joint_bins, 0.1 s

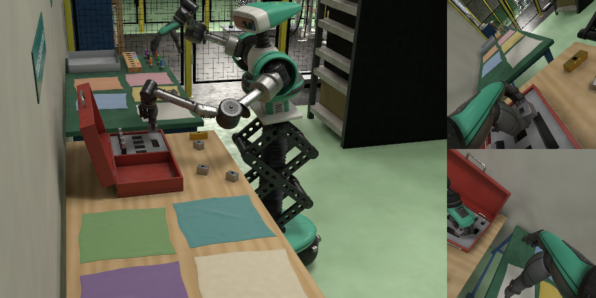R joints 111 29 -62 102 -108 109 -115, 480 -50 375, 0 0 -100, 100 0 0, 96, tips 15 -12 123, 21 106 124, 4 106 125, -13 107 122, -28 104 102. L joints 70 36 -45 72 93 -92 -63, 567 173 111, -1 0 -100, 1 100 0, 25, tips 15 -26 124, 24 -65 126, 7 -65 125, -10 -42 56, -22 -42 51. Torso joints 228. Base. Camera 697 2283 951, -19 -89 -41, -98 19 2

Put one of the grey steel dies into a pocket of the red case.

128 128 128 128 128 128 128 255 128 128 128 128 128 128 128 128 128 128 128 128 128 128 128 135 117 126 109 123 131 126 26 128 128 128 128 128 128 128 128 128 128 128 128 128 128 128 128 128 128 128
